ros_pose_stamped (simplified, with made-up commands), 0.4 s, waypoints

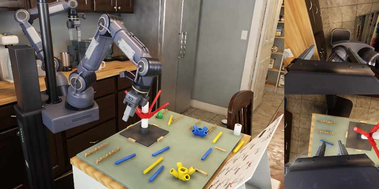R 45 -605 196, -13 35 -93, 92 39 1, 40. L 250 250 408, 0 0 -100, 0 -100 0, 110. Base. Camera -473 -1258 580, 63 70 -33, 75 -66 2
right_pose: {position: {x: 0.0445, y: -0.6045, z: 0.1959}, orientation: {x: -0.542, y: -0.818, z: -0.110, w: 0.155}}
right_gripper: {position: 0.0399}
left_pose: {position: {x: 0.2497, y: 0.2499, z: 0.4075}, orientation: {x: -1.000, y: 0.000, z: 0.000, w: 0.000}}
left_gripper: {position: 0.1100}
base: {forward: 0.0000, left: 0.0000, turn_left: 0.000}

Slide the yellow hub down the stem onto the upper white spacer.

right_pose: {position: {x: 0.0453, y: -0.6497, z: 0.1758}, orientation: {x: -0.714, y: -0.669, z: -0.152, w: 0.139}}
left_pose: {position: {x: 0.2498, y: 0.2499, z: 0.4075}, orientation: {x: -1.000, y: 0.000, z: 0.001, w: 0.000}}
